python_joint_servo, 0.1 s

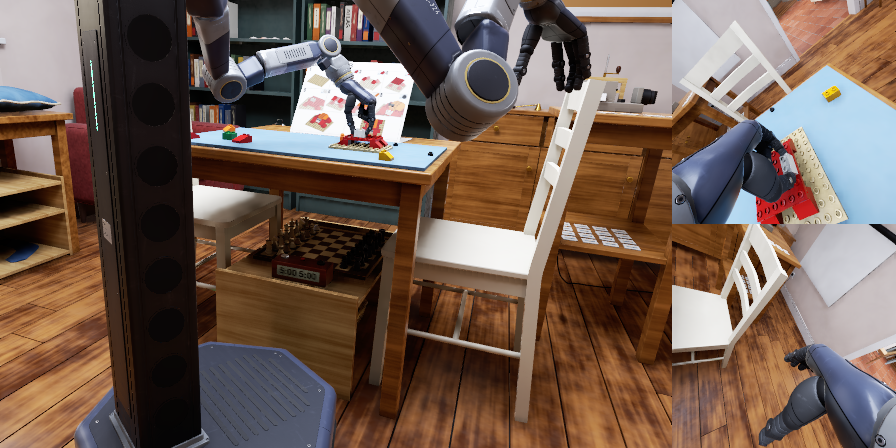R joints 60 47 -44 114 32 -106 21, 464 -344 930, 0 0 -100, 97 -26 0, 96, tips 15 -12 123, 21 106 124, 4 106 125, -13 107 122, -28 104 102. L joints 45 47 -54 76 64 -78 -46, 553 205 786, 1 0 -100, -55 83 0, 13, tips 14 -28 124, 15 -68 125, 6 -45 63, -10 -43 56, -22 -42 50. Torso joints 496. Base. Camera -354 -759 912, 63 72 -30, 76 -64 5
right.servo_j([1.042, 0.823, -0.768, 1.987, 0.560, -1.844, 0.370])
right.gripper.move(0.096)
right.move_thumb(0.015, -0.012, 0.123)
right.move_index(0.021, 0.106, 0.124)
right.move_middle(0.004, 0.106, 0.125)
right.move_ring(-0.013, 0.107, 0.122)
right.move_little(-0.028, 0.104, 0.102)
left.servo_j([0.777, 0.819, -0.947, 1.326, 1.121, -1.359, -0.805])
left.gripper.move(0.013)
left.move_thumb(0.014, -0.028, 0.124)
left.move_index(0.015, -0.068, 0.125)
left.move_middle(0.006, -0.045, 0.063)
left.move_ring(-0.010, -0.043, 0.056)
left.move_little(-0.022, -0.042, 0.050)
torso.move(0.496)
base.move(0.000, 0.000, 0.000)

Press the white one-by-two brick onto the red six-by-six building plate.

left.servo_j([0.777, 0.813, -0.949, 1.322, 1.117, -1.353, -0.810])
left.gripper.move(0.000)
left.move_thumb(0.020, -0.067, 0.105)
left.move_index(0.022, -0.029, 0.105)
left.move_ring(-0.010, -0.044, 0.055)
